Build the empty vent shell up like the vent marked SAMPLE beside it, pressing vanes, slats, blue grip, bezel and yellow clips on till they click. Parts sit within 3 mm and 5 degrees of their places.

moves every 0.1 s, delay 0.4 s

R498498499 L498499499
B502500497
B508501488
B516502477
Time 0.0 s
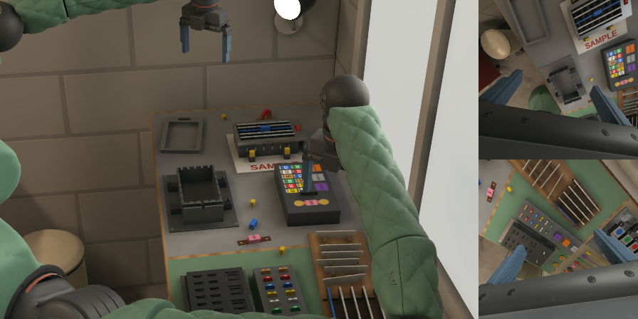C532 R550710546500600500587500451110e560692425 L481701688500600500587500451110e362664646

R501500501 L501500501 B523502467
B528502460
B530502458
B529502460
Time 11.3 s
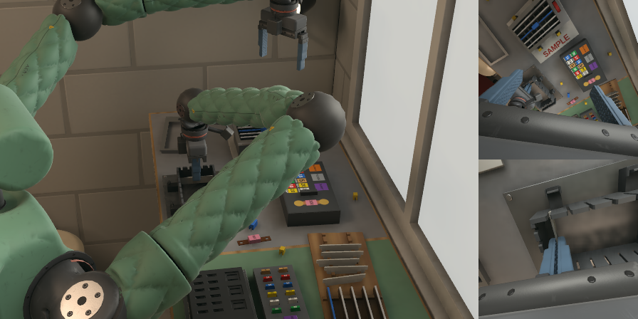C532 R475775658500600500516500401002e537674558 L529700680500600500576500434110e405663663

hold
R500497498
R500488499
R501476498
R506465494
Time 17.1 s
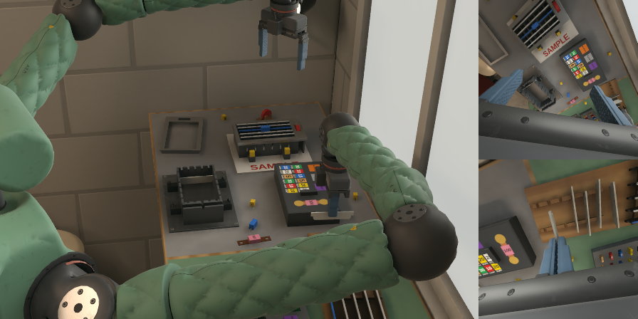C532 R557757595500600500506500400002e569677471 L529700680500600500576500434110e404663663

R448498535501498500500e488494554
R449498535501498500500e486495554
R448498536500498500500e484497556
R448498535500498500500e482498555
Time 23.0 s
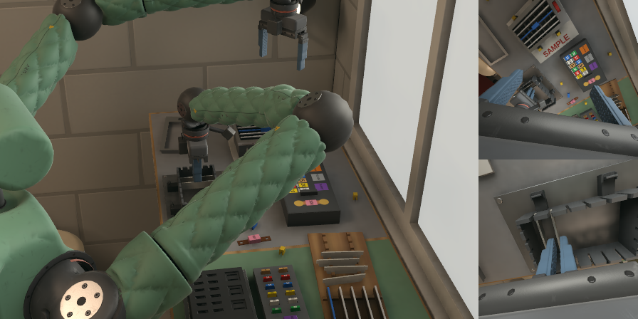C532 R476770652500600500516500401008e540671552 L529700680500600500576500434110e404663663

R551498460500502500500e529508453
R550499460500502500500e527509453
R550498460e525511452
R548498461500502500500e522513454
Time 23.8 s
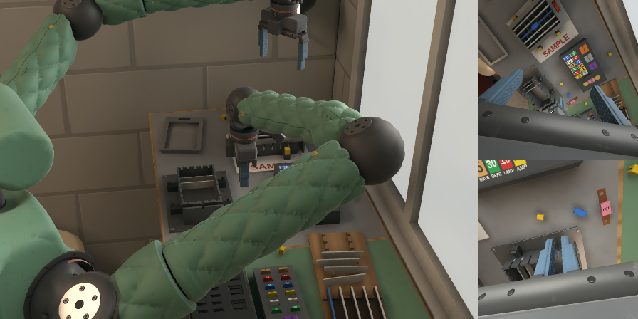C532 R509759627500600501512501401012e558667516 L529700680500600500576500434110e404663663

R548498462500502499500e511516456
R548498462e509518458
R547499463499502500500e507517460
R545502465e505516464
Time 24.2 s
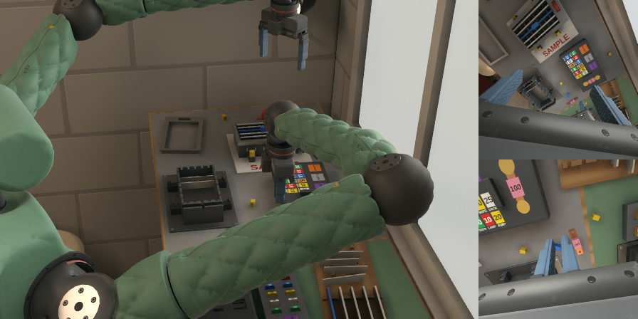C532 R527759612499600500510501401012e565671493 L530700680500600500576500434110e404663663

R540506469500502499500e504517471
R526515479500501499500e505517484
R513524488e507523497
R504526496e509527504
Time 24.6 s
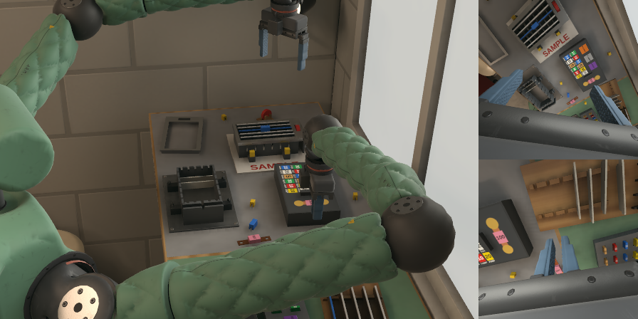C532 R551759594499600501507501400012e569677472 L530700680500600500576500434110e404663663

R500522499e507522508
R498511500e504511508
hold
hold
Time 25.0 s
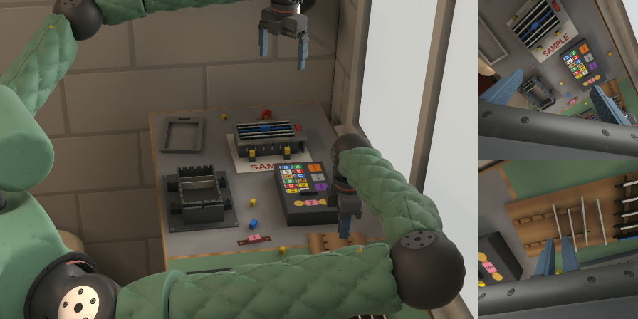C532 R563765585500600501506501400012e571684461 L529700680500600500576500434110e404663663

hold
hold
hold
R498498501
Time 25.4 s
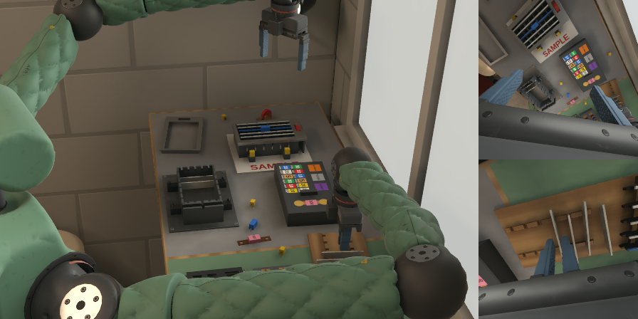C532 R563772585500600500506500400012e572689461 L530700680500600500575500434110e404663663

hold
R498498501
hold
hold
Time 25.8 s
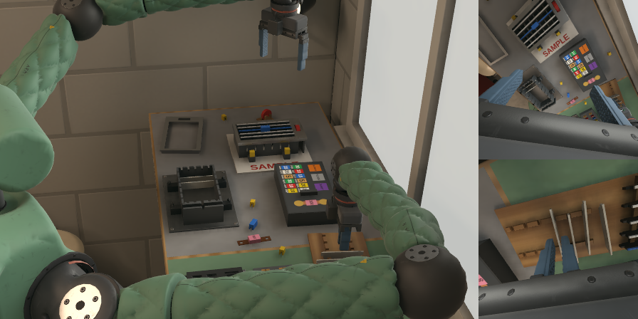C532 R563772585500600500506500400012e572689461 L530700680500600500576500434110e404663663

hold
R499504499
R499510499
R499513499
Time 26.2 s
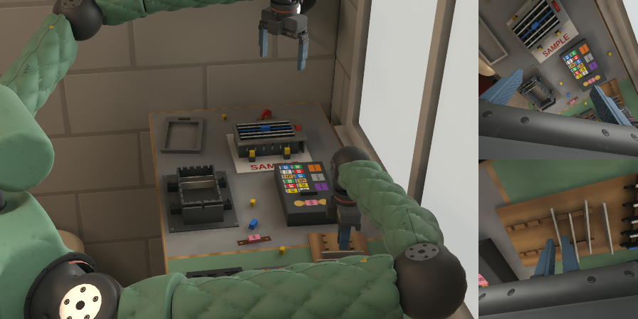C532 R563772585500600500506500400012e572689461 L530700680500600500576500434110e404663663

R498510500
R498505500
R499501500500501500488
hold
hold
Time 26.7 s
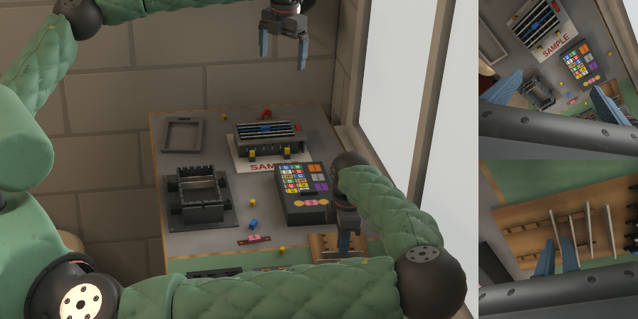C532 R563776585500600500506500400012e573691462 L530700680500600500576500434110e404663663

hold
R498497500
R498488500
R499476500
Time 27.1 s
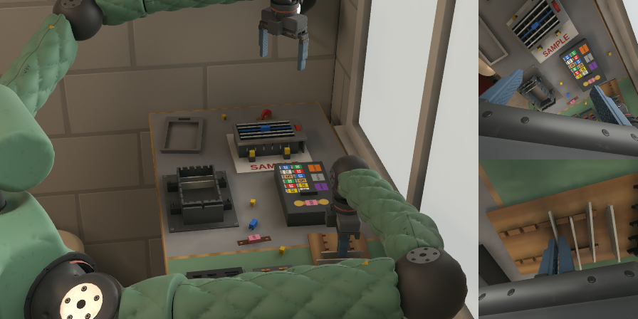C532 R563777585500600500505500400002e573691462 L530700680500600500576500434110e404663663

R498463500e497488503
R496456502e496483505
R485457509500499500500
R473465518
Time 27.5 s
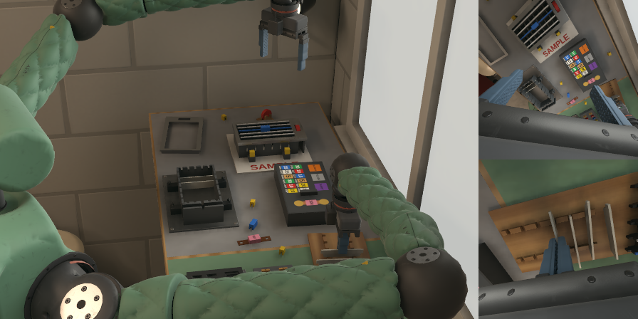C532 R563775585500600500505500400002e573691462 L530700680500600500576500434110e404663663

R462480527499498500500e498486538
R453491533e497485548
R448498535500498500500e496487552
R448499536e494489553
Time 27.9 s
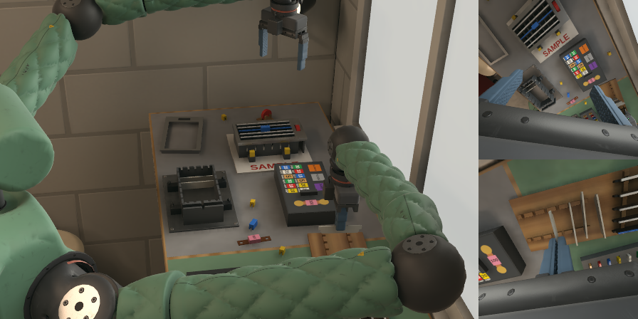C532 R559758587500600501506501400002e571684462 L529700680500600500576500434110e404663663

R449498535501498500500e493492554
R449498535e491493555
R449498535500498500500e489493556
R450499534500498500500e486495556
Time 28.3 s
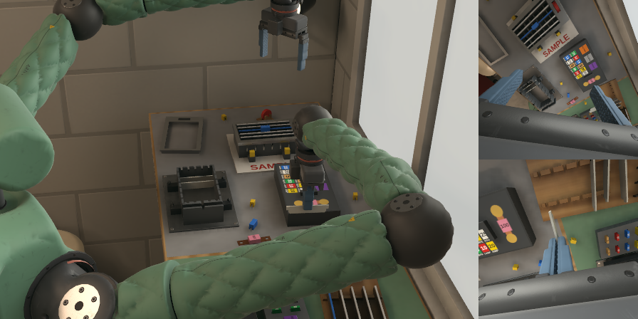C532 R540755601500600500508500400002e569677478 L530701680500600500576500434110e404663663

R448499536500498500500e484496557
R449499535501498500500e482498555
R448498535501498500500e480498556
R449498535e478500555
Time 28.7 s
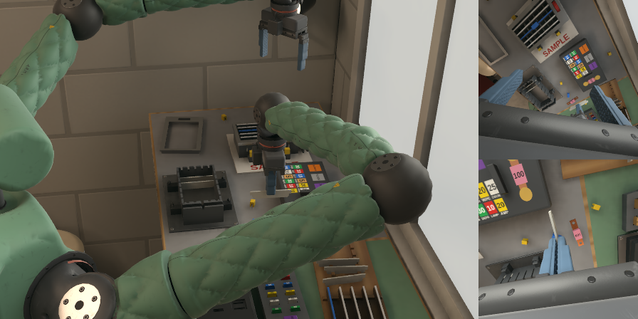C532 R519755616500600500511500401002e565672498 L530700680500600500576500434110e404663663

R449498535500498501500e476502555
R452500533e475504551
R459506528500498500500
R471513520
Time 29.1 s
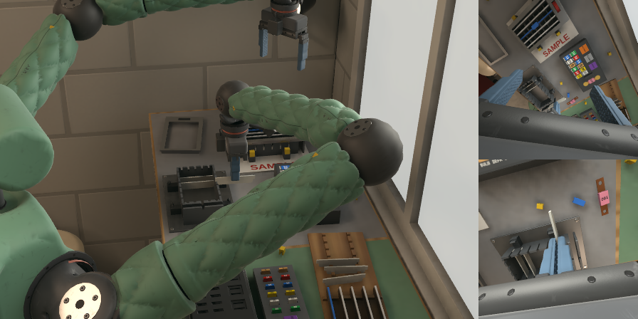C532 R498755631500600500513500401002e557668521 L530700680500600500576500434110e404663663

R483517510
R494517503
R499511499
R500503499501500500500
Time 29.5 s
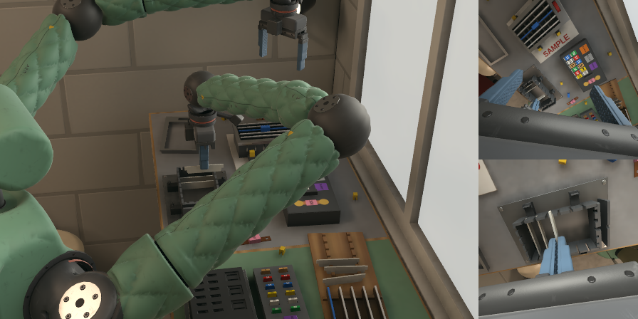C532 R481756643500600499515499401002e546667541 L529700680500600500575500434110e405663663

hold
hold
hold
hold
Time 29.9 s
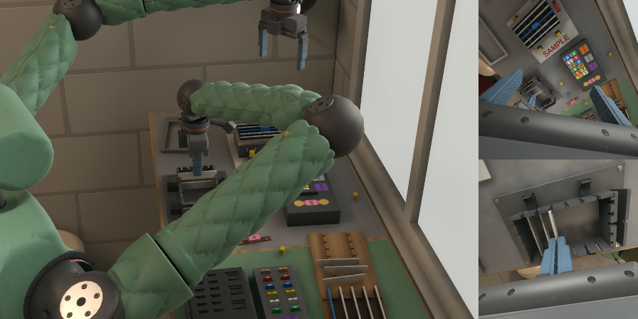C532 R476764646500600500516500401002e544671546 L529700680500600500576500434110e404663663

R501498498
hold
hold
hold
hold
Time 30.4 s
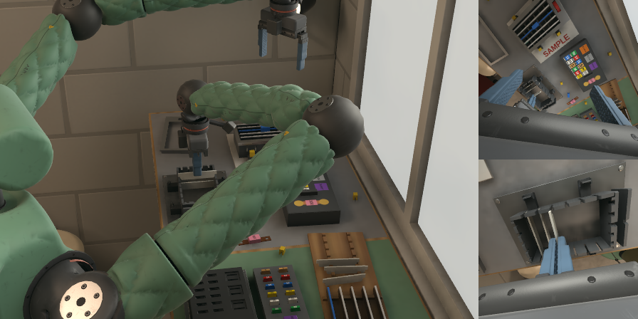C532 R476763646500600500516500401002e544671546 L529700680500600500576500434110e404663663

R499504499
R499508499
R500510499
R500510499e500508506
R499511499
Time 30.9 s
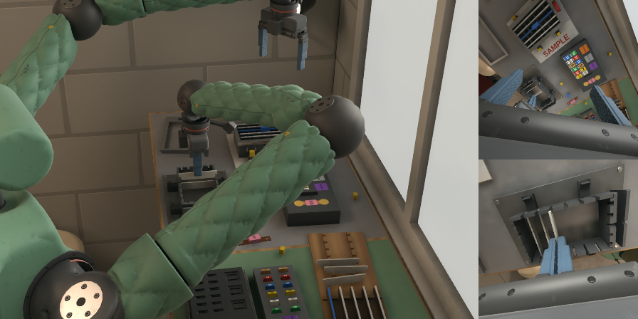C532 R477763646500600500516500401002e544670546 L529700680500600500576500434110e404663663

R499511499
R499513499
R500512499
R500511499
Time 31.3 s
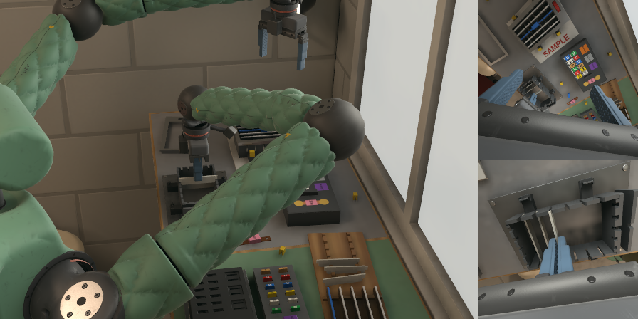C532 R477768646500600500516500401002e544672547 L529700680500600500576500434110e404663663

R500510499
R499509499
R500511499
R500512499
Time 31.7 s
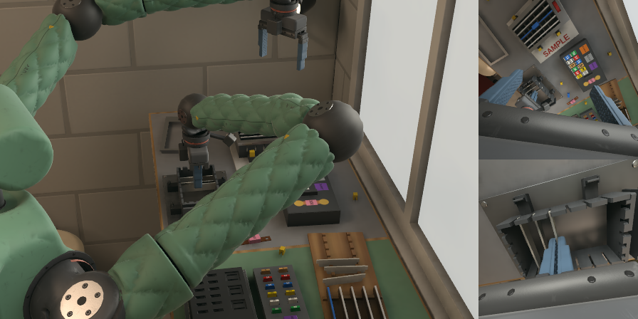C532 R477773646500600500516500401002e544675549 L529700680500600500576500434110e404663663

R500511499
R500507499
R500502499
R500500499
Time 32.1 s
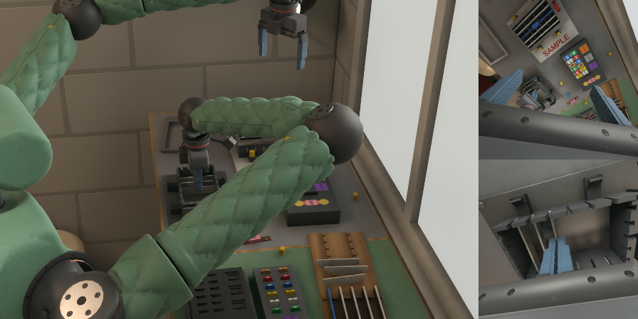C532 R476775646500600500516500401002e545676549 L529700680500600500576500434110e404663663

R500498499
hold
hold
hold
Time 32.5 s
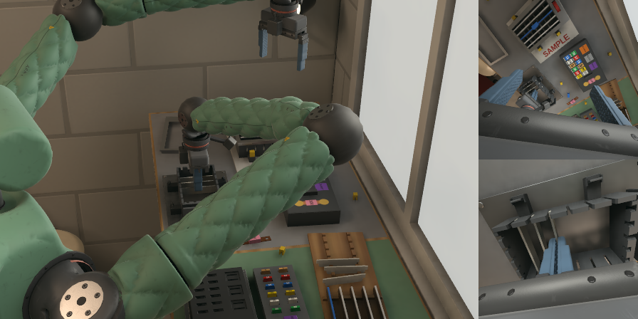C532 R477775646500600500516500401002e545676549 L529701680500600500576500434110e405664663

hold
R500498499500500500510
R500498499500500500507
hold
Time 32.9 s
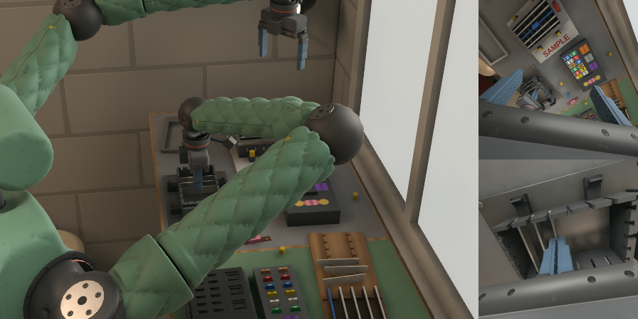C532 R477775646500600500516500401002e545676549 L529700680500600500576500434110e404663663

R499498499
R499496499
R499488499e499499501
R501477498e499494497
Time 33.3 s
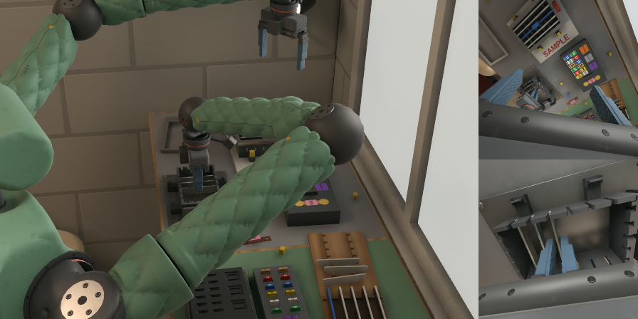C532 R477775646500600500516500401008e545676549 L529700680500600500576500434110e404663663

R506466494e503490489
R513462488500500500504e508490481
R527471476e517495469
R540485466500501500500e525502458
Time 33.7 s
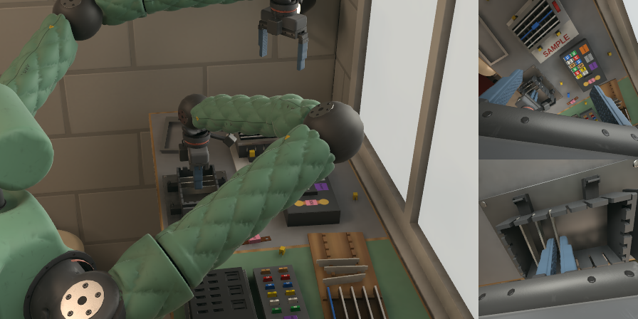C532 R477772646500600500516500401008e545675549 L529700680500600500576500434110e404663663

R547495461500502500500e528507453
R547498460500502500500e526509453
R547499460e524510452
R546499461500501500500e522512452
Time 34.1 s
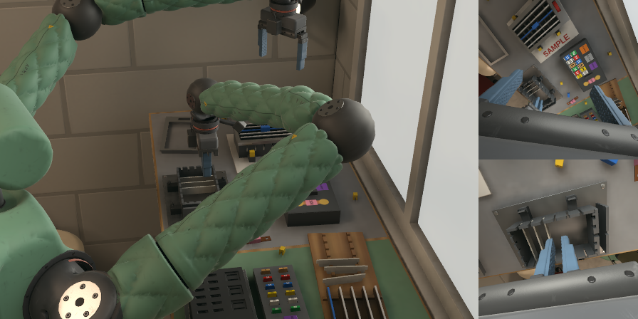C532 R485759639500600500516500401012e548668539 L529700680500600500575500434110e404663663

R547499460499502500500e520513451
R547498460e518514451
R547499461500502499500e515515451
R546499462500502499500e513516452
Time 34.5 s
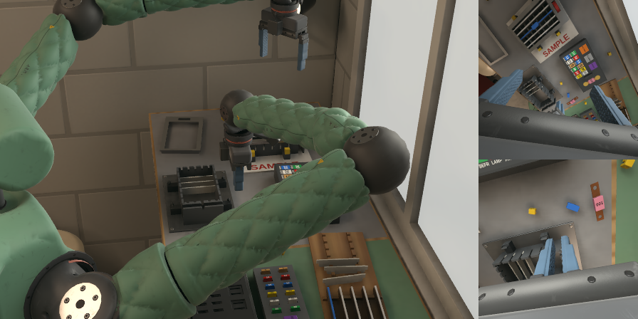C532 R505759623500600501514501401012e559670516 L529700680500600500576500434110e404663663

R546499461e510516453
R546498461499501500500e508516454
R547498461500502500500e506517454
R546499461e504517456
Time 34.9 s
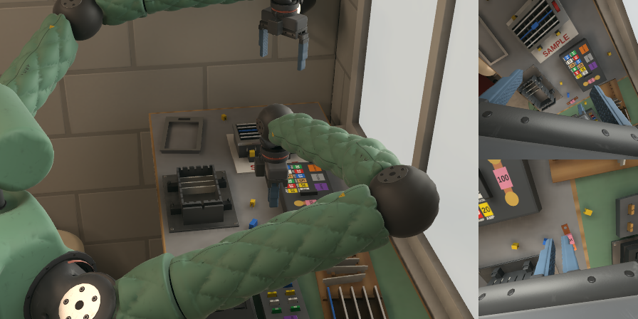C532 R526759606500600501511501401012e567674493 L530700680500600500576500434110e404663663

R542502464499502499500
R535506470
R524515480
R512524489500500500500e503513496
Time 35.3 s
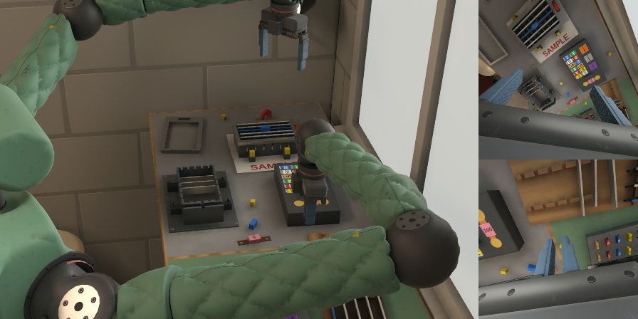C532 R546759589499600501509501400012e570680470 L530700680500600500576500434110e404663663

R503525496
R500520499
R499511500
hold
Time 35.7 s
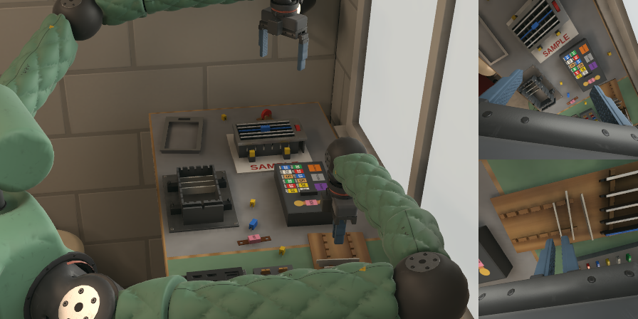C532 R559764578500600500507500400012e571687454 L529700680500600500576500434110e404663663

hold
hold
hold
hold
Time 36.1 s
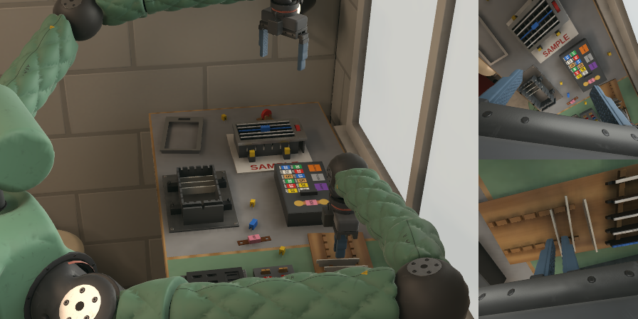C532 R560772578500600500507500400012e571690454 L530700680500600500576500434110e404663663

R498498500
R497498501
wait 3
R498504499
R498510500500501500500
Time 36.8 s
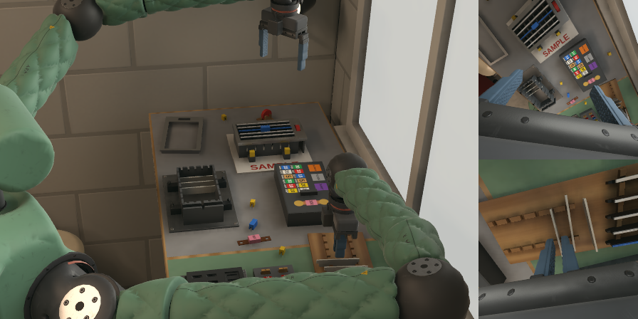C532 R560772578500600500507500400012e571690455 L530700680500600500576500434110e404663663

R499513500
R500510500
R499505500
R498501500500500499488
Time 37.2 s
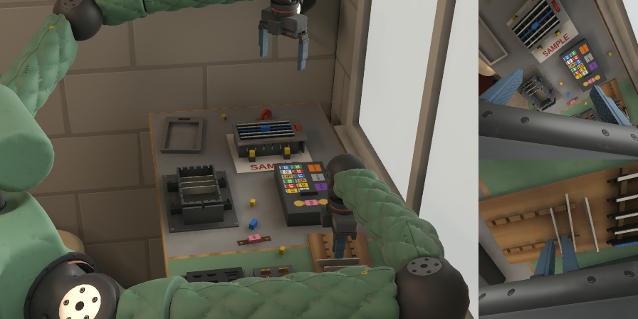C532 R560772578500600500507500400012e572690455 L530700680500600500576500434110e404663663

hold
hold
hold
R499496500
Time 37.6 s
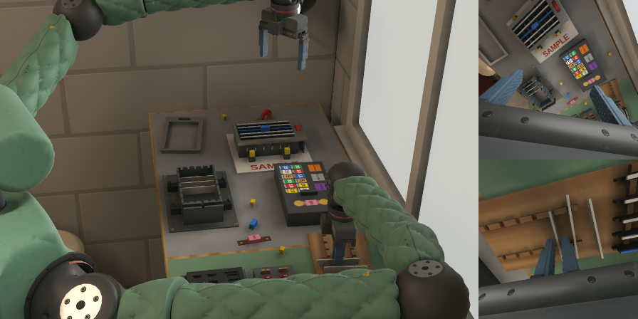C532 R560777578500600500506500400012e572692456 L530700680500600500576500434110e404663663

R499486500e500496503
R499474500e498491503
R498460500e497487502
R494454503e497486504
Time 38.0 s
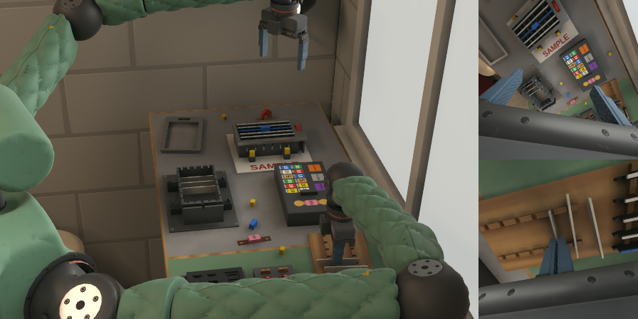C532 R560777578500600500506500400002e572692456 L530700680500600500576500434110e404663663

R481459513500499500500e497482519
R467470524e498481533
R456484533500499500500e499482546
R449493538500498500500e499485554
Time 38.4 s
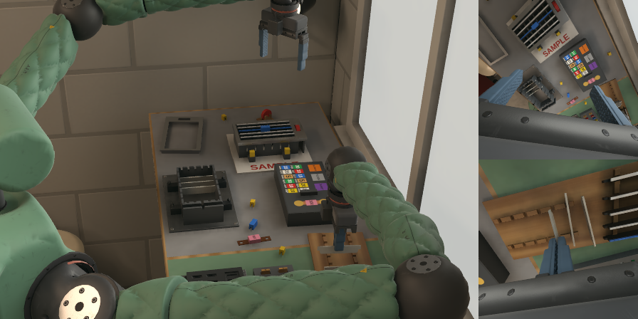C532 R559765578500600500506500400002e571688454 L530700680500600500576500434110e404663663

R447498539e497486558
R447499539500498500500e494487560
R447498539e492489560
R445498539501498501500e489491562
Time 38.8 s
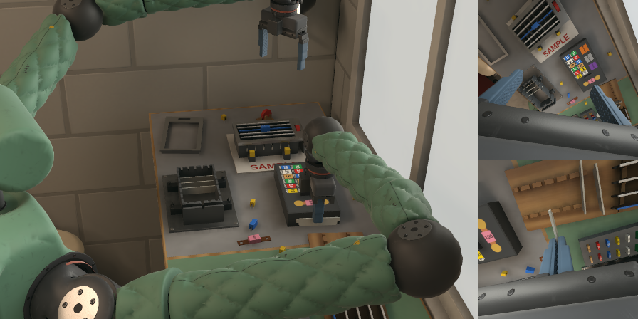C532 R545755589500600500508500400002e569680465 L529700680500600500576500434110e404663663

R446499539e487492562
R447498540500498500500e485494562
R447499540500498500500e481496563
R446499539501498500500e479497561
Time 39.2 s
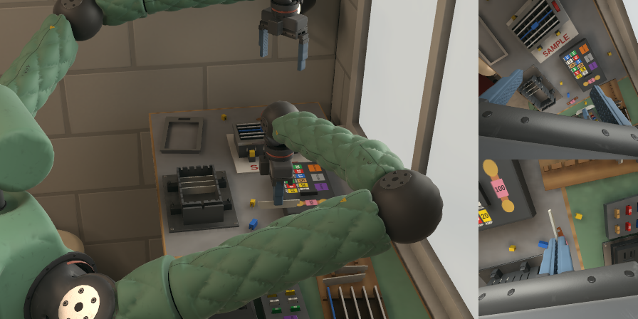C532 R523755606500600500510500401002e567673488 L530700680500600500575500434110e404663663

R447498538501498500500e477499559
R448499538e475501559
R457505532500499500500e478506550
R466512525e483510541
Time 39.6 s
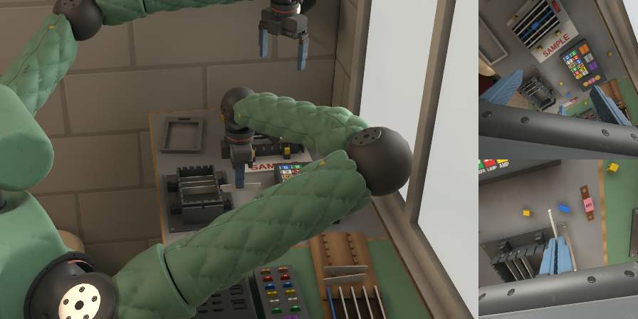C532 R501755623500600499513499401002e559668513 L529701680500600500575500434110e404663663

R480518513501499500500e491514527
R491519505e498515516
R499511500e502513508
R500503499e502509505
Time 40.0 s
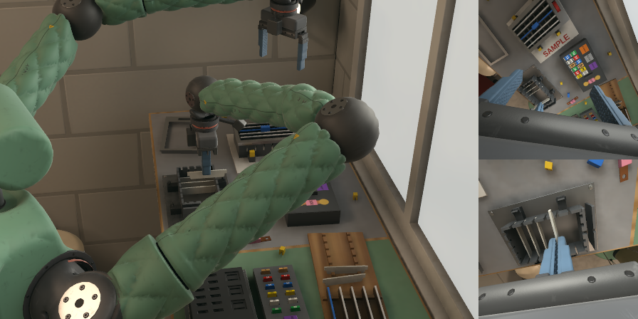C532 R481757638501600499515499401002e549665535 L529700680500600500575500434110e405663663

Re502507503
hold
hold
hold
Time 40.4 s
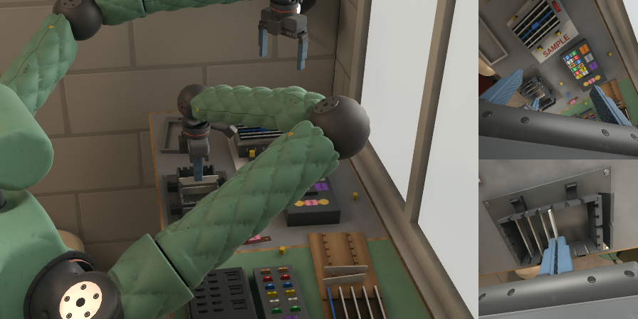C532 R477763640500600500516500401002e546669542 L529700680500600500576500434110e404663663

R501499499
R502499498
hold
hold
hold
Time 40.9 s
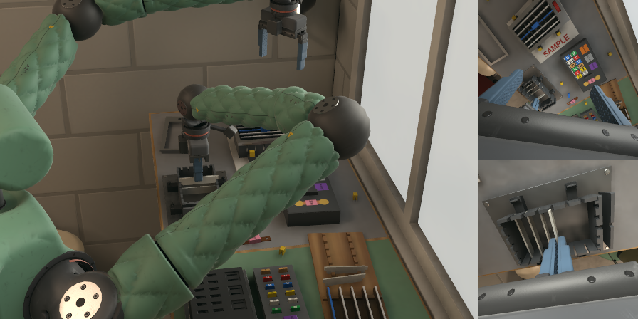C532 R477764640500600500516500401002e546669542 L529700680500600500576500434110e404663663

R498503499
R498507499500500501500
R498509499
R499509499
R499510498
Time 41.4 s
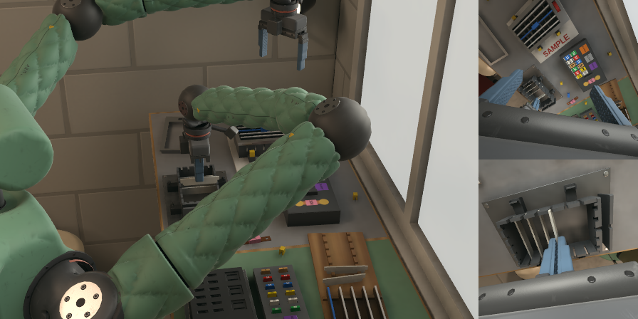C532 R478764640500600500516500401002e546669542 L529700680500600500576500434110e404663663

R499511499
R500513499e500510508
R500513499
R499511499
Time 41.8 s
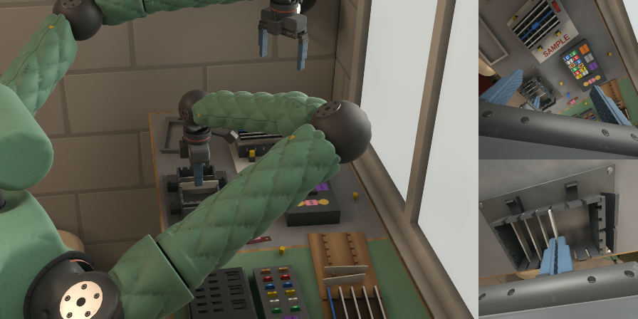C532 R477767640499600500516500401002e547671543 L529700680500600500576500434110e404663663

R499510499
R500509499
R500510498
R500511498
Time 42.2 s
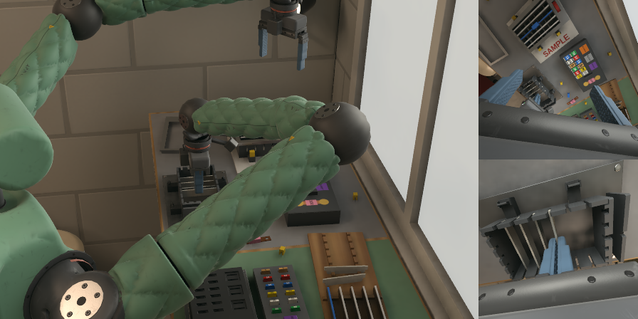C532 R477773640500600500516500401002e547673544 L529700680500600500576500434110e404663663

hold
R500506498
R500502498
R500499498
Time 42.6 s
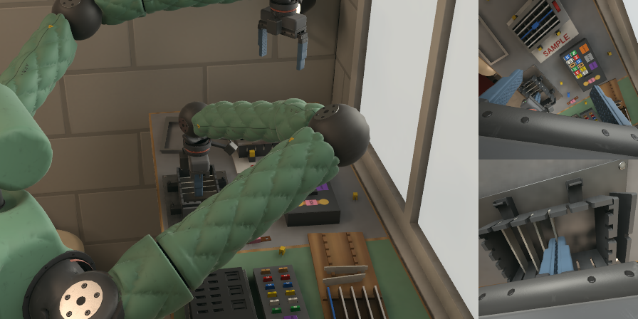C532 R477775640500600501516501401002e547674545 L529700680500600500576500434110e404663663

R500497498
hold
hold
hold
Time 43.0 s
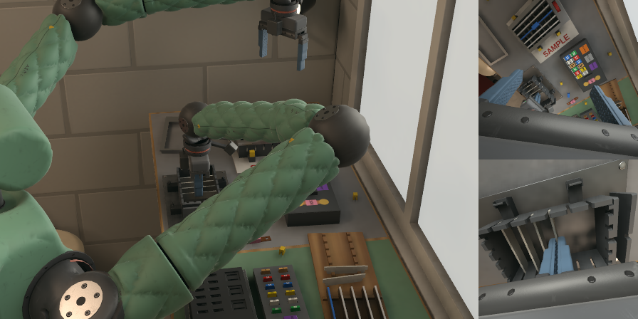C532 R477775640499600500516500401002e547675545 L529701680500600500576500434110e405663663

hold
R500498499
hold
hold
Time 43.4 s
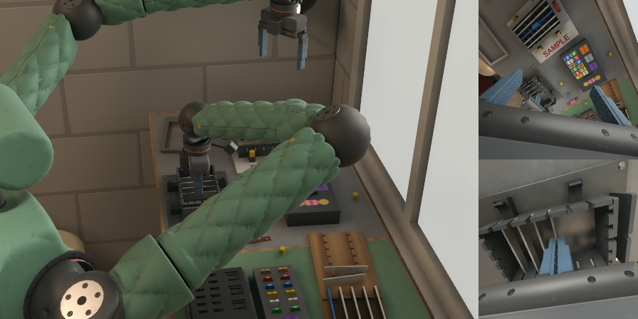C532 R477775640500600500516500401002e547674545 L529700680500600500576500434110e404663663

hold
R500499499
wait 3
R500499499500500500510
R500499499500500500507
hold
R499491499
R500479498
R504467495
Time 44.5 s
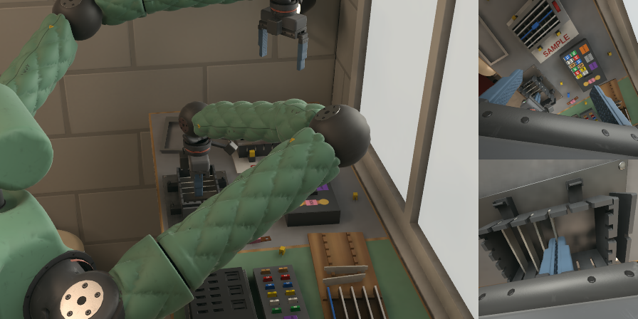C532 R477775640500600500516500401008e547675545 L529700680500600500576500434110e404663663

R510460490500500500504e504487483
R523465481500501500500
R537479470
R546494462500502500500e526507453
